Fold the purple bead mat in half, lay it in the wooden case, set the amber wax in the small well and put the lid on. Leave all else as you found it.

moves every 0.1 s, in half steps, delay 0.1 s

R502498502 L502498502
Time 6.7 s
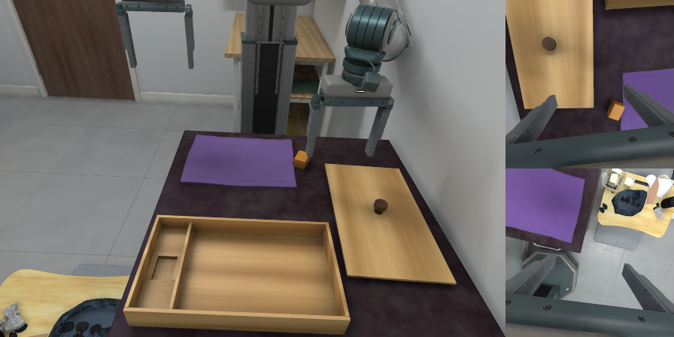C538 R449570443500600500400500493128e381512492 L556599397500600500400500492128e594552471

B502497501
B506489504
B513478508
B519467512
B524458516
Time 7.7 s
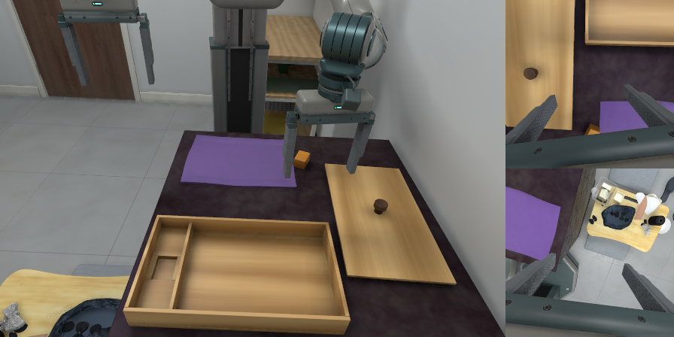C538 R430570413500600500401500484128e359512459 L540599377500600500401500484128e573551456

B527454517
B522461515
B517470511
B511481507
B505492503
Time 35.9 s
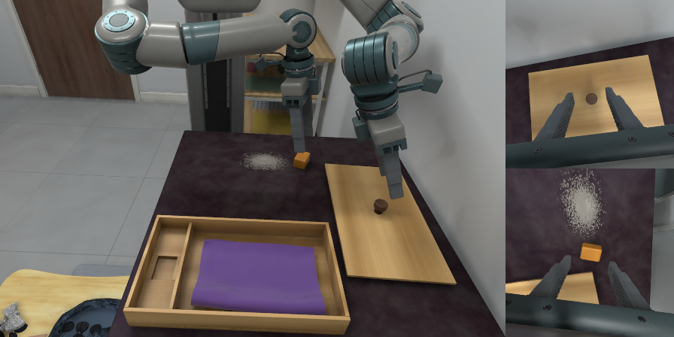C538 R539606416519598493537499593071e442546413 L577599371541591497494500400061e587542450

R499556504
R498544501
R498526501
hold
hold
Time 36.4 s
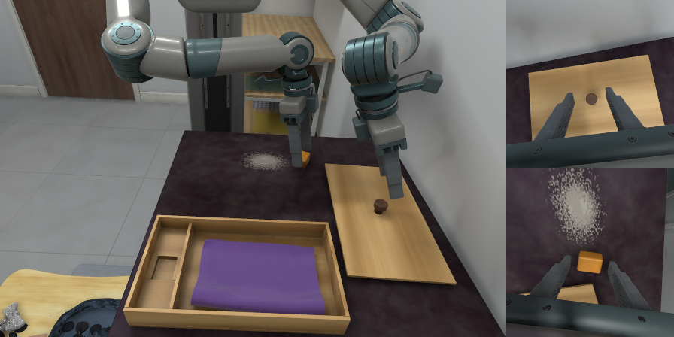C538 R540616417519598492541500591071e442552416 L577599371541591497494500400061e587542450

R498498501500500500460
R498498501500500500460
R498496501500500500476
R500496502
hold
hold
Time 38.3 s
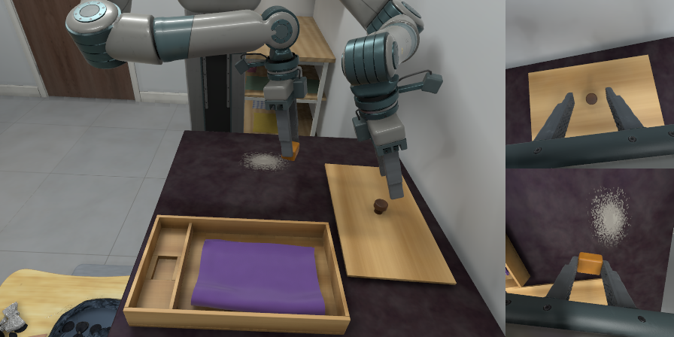C538 R527602402520598493534500594044e429542409 L577599371541591497494500400061e587542450

R415500401500488500500
R417500402500488500500
R417500402498486501500
R417500402498486501500
R417500402498486500500
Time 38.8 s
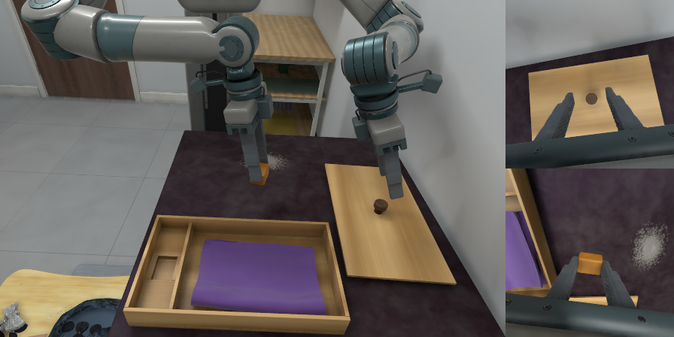C538 R509602379520598495524500597044e414537407 L577599371541591497494500400061e587542450

R417500402500488500500
R417500400498488500500
R417500402498488500500
R417500402498486500500
R417500402500486500500
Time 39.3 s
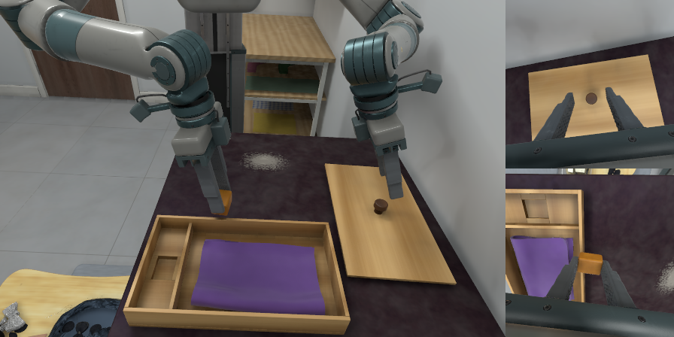C538 R490603357521598497514500599044e405533406 L577599371541591497494500400061e587542450

R417500402498486501500
R421498407498488501500
R436498425498490501500
R453498446498492501500
R474498471
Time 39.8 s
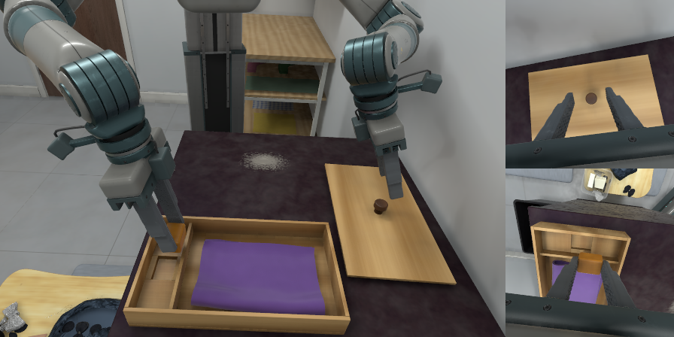C538 R474604337521598500504499600044e408529405 L577599371541591497494500400061e587542450

R488496489
hold
hold
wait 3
R503496505
hold
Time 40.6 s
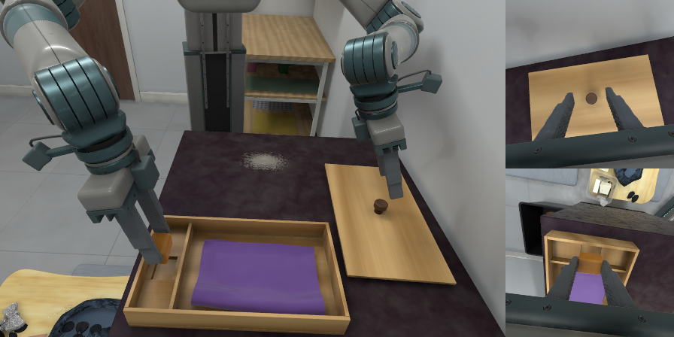C538 R469604331520598499501500600044e410528404 L577599371541591497494500400061e587542450

hold
hold
R500512502
R500526502
R499538504
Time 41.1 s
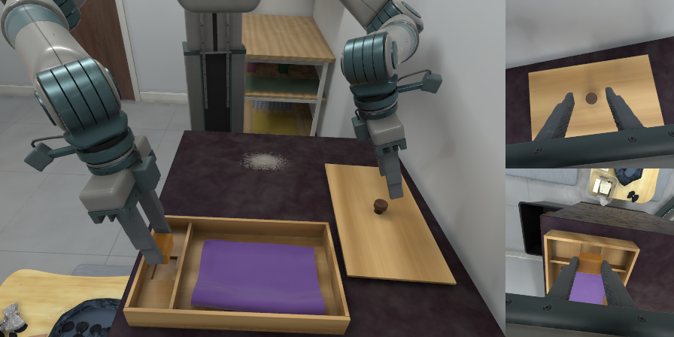C538 R469604332520598499501500600044e410528404 L577599371541591497494500400061e587542450

R499540504
R497538503500500500500
R499532504
R499526504
R501522504
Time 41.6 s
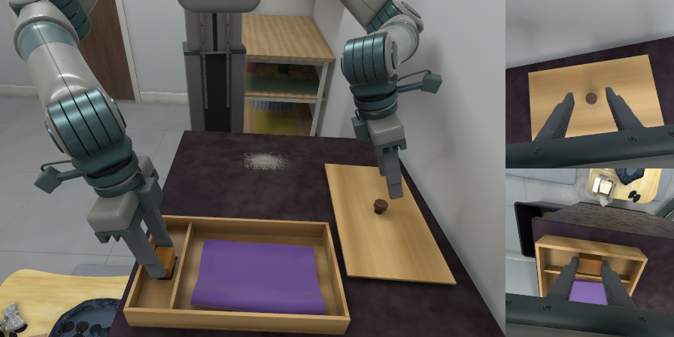C538 R469614331521598500501500600044e413532405 L577599371541591497494500400061e587542450

R499514504
hold
hold
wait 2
R499498504500500500518 L500518502500500500495
R499496504 L500538502500500500490
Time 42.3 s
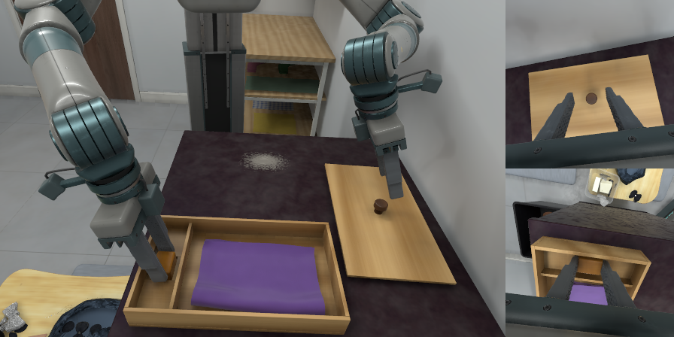C538 R469616332521598500501500600044e414534406 L577599371541591497494500400061e587542450

R499482504 L497560503
R499462504 L498570501
R497432505 L500566502
R491410512 L500552502
R472406532501500506500 L499530504
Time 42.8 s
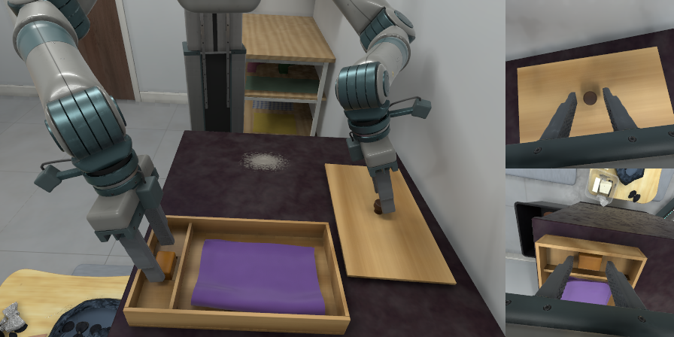C538 R469611332521598500501500600062e412531405 L577612371541591498495500400051e584548451

R448418555501500513500 L499510504500500500460
R428430577502500517500
R417438589502500519500
R414444593503500521500
R417448587504500519500
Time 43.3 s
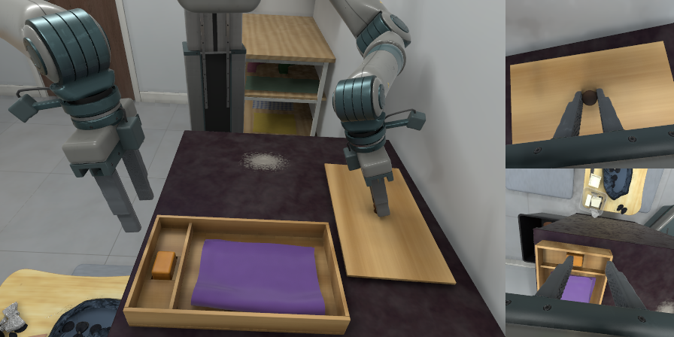C538 R458593343512599499502501600062e391523406 L577616371541591498495500400027e583549451

R434460571503500515500
R453472550504500511500
R475484529
hold
R499496506501500502500
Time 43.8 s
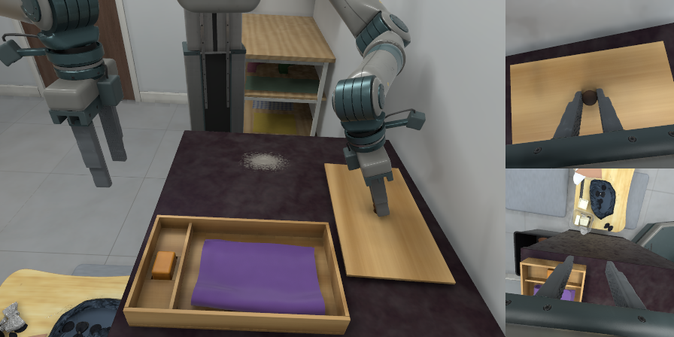C538 R445585357501600499502501600062e377519411 L577616371541591498494500400027e583549451

hold
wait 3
L501496502
hold
L503496503
hold
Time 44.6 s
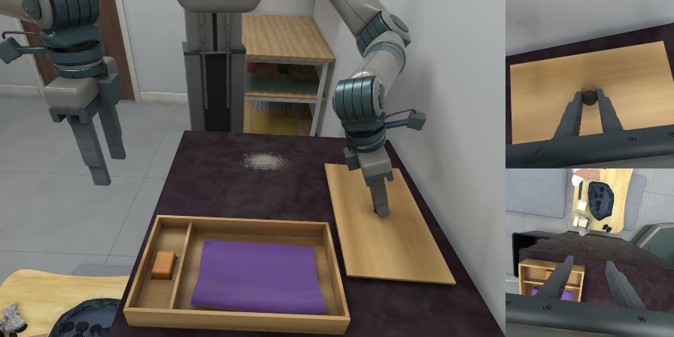C538 R444585357500600500502500600062e377518410 L577616371541591498494500400027e583549451

hold
hold
L499478504e502486492
L499456504
L498426501
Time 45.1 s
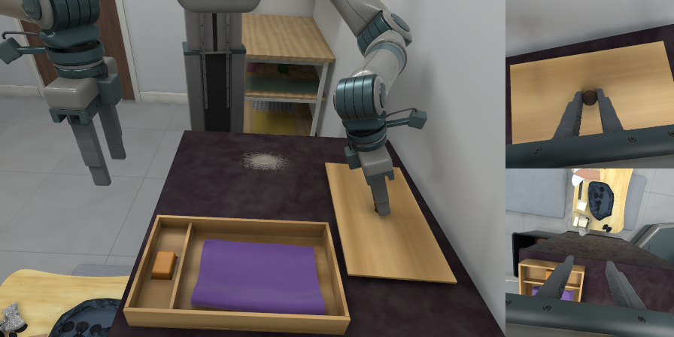C538 R444585357500600500502500600062e377518410 L577614371541591498495500400027e584549451

L490412498500502500500
L461426481500512500500
L429454460500522500500
L401480448500532500500e433480455
L395490442499538498500e428480456
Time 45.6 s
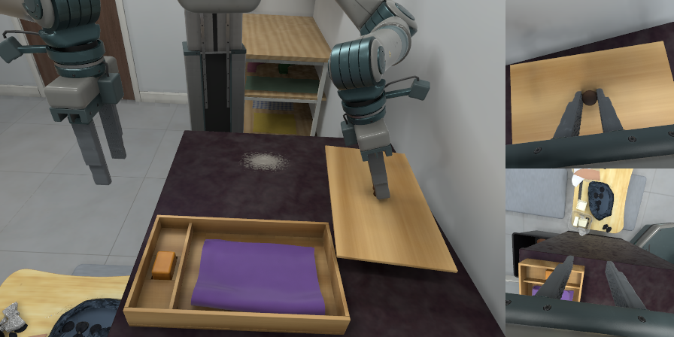C538 R445585358500600500502500600062e377518410 L569600367540592495486501401027e583543447

L397494442498548500500
L400496445498556500500
L406496447500560502500
L407498449500562502500
L409498450500564500500
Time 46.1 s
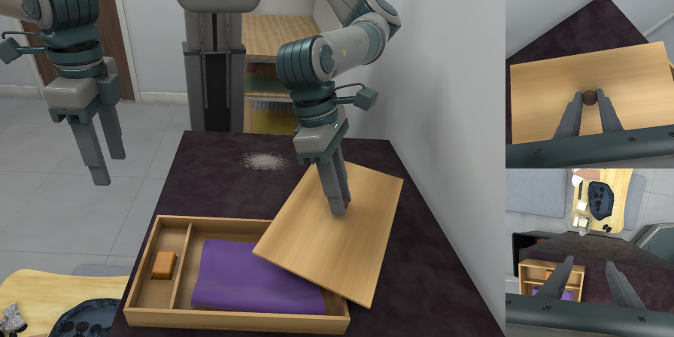C538 R444585357500600500502500600062e377518410 L547600354535591479448501414027e570540440

L409500450498564500500e459486482
L407498451498564501500
L409498451500562502500
L406498453500562502500
L408498453500562500500
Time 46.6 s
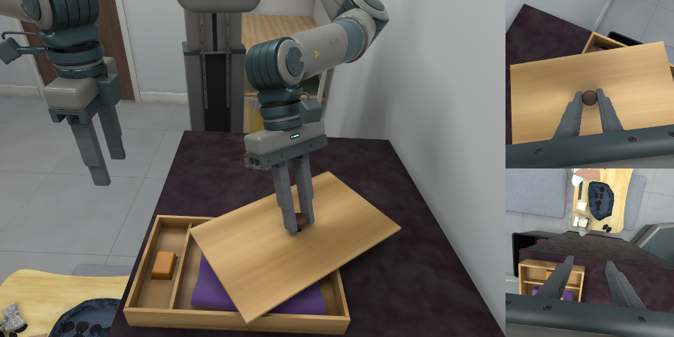C538 R444585357500600500502500600062e377518410 L526601342521591465414500450027e561537436

L406498453498564500500
L410496456498562501500
L422496463498554501500
L439496473498542501500
L464496485498524500500
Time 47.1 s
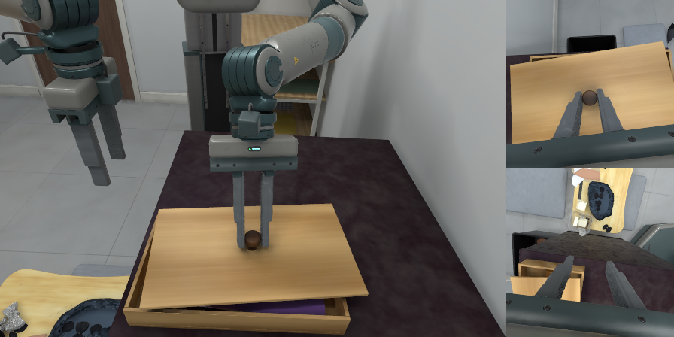C538 R444585357500600500502500600062e377518410 L507601332504591460400500490027e549534433

L484496496
hold
L501496504
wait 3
L501502504500502500500
L499510504
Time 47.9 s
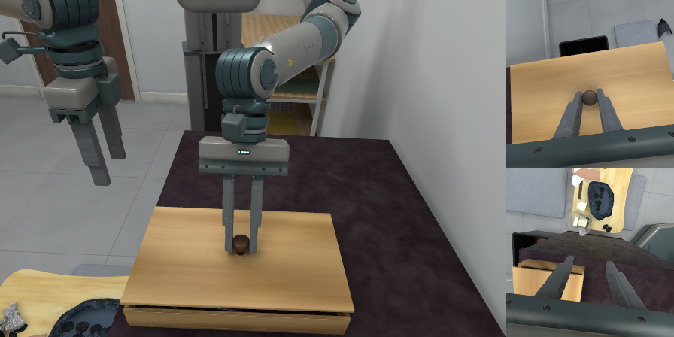C538 R444585357500600500502500600062e377518410 L502601330500591459400500501027e544534432

L499516504
L499516504
L501514504
L503512505
L503506505
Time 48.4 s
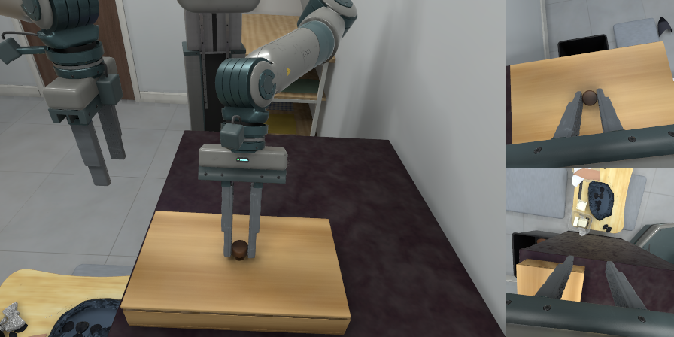C538 R444585357500600500502500600062e377518410 L502605330500591459400500502027e543535433

hold
hold
L503502505500500500529
hold
hold
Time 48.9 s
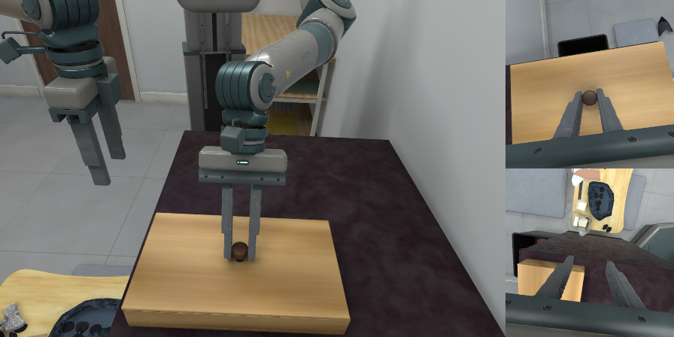C538 R444585357500600500502500600062e377518410 L502606330500591459400500502035e543536433

L501496502
L501492502
L501480502e497484495
L501464504
L502436509
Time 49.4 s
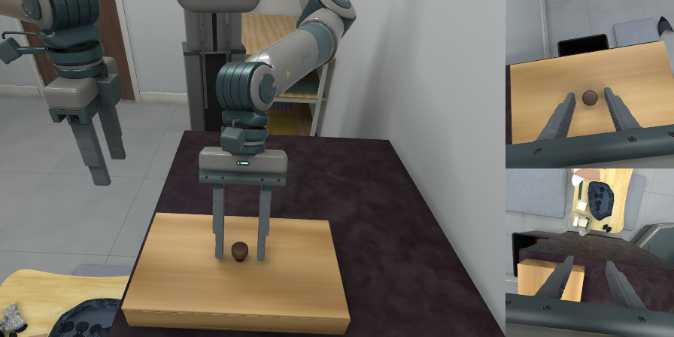C538 R444585357500600500502500600062e377518410 L502606330500591459400500502056e543535433

L500414518500500502510
L500410541
L503416564500500500516
L503428583e572484509
L504434587502500500503e569486512
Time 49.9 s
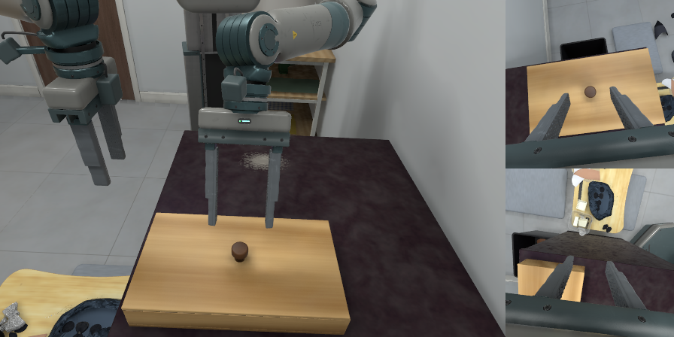C538 R444585357500600500502500600062e377518410 L502589336499591458400500502077e554530433

L503448575
L501464556
L500480533
hold
hold
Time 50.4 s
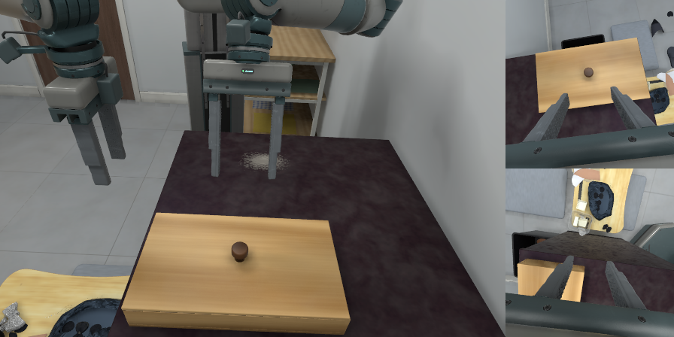C538 R444585358500600500502500600062e377518410 L502579349499591458400500502080e565528435

hold
hold
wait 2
L503498503
hold
hold
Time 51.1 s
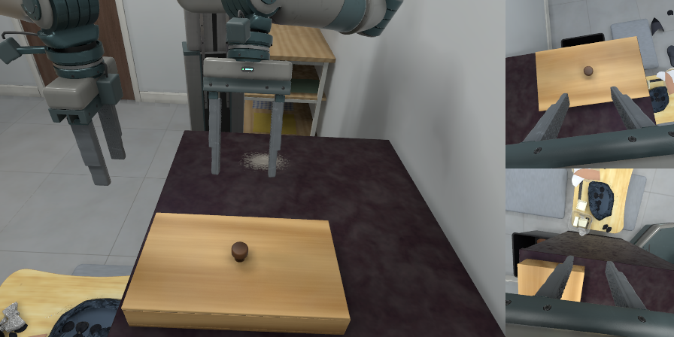C538 R444585357500600500502500600062e377519410 L502579350499591459400500502080e565528435

hold
hold
hold
hold
hold
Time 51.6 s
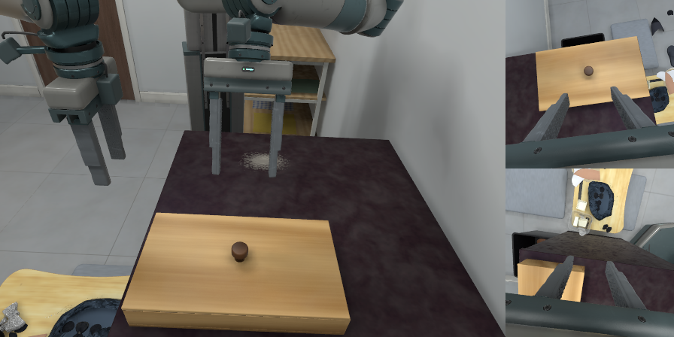C538 R444585357500600500502500600062e377518410 L502579350499591459400500502080e566528435

hold
hold
hold
hold
hold
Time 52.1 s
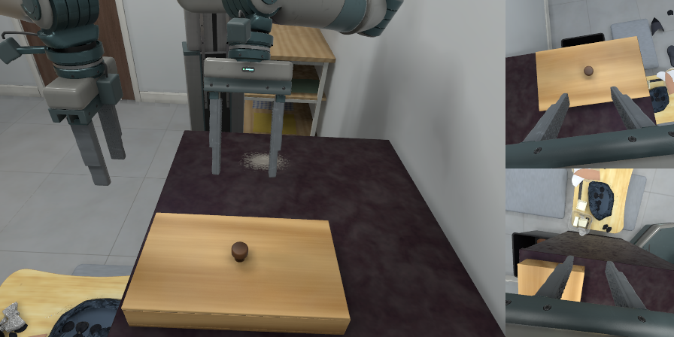C538 R444585357500600500502500600062e377518410 L503579350499591459400500502080e566528435

done
